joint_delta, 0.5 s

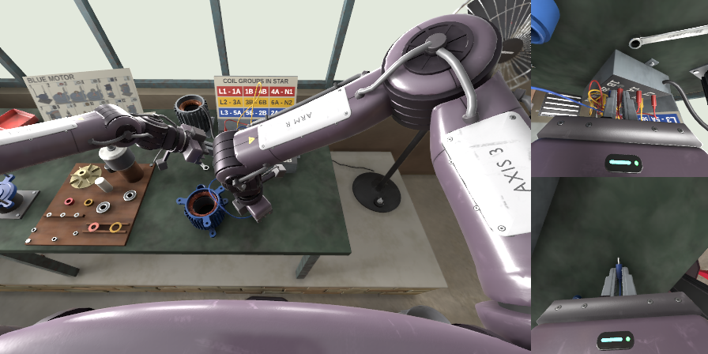R joints 105 -7 -123 95 -62 8 61, 406 38 16, 9 -11 -99, -78 -63 0, 9. L joints 89 59 -111 96 -26 15 71, 580 164 76, 36 -62 -69, 87 50 0, 9. Torso joints 637. Base. Head 2 55. Camera 126 5 589, 58 2 -82, 4 -100 0

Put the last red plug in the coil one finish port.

R538535444533579493284491 L504496498497490498501491 B500500500 E500500
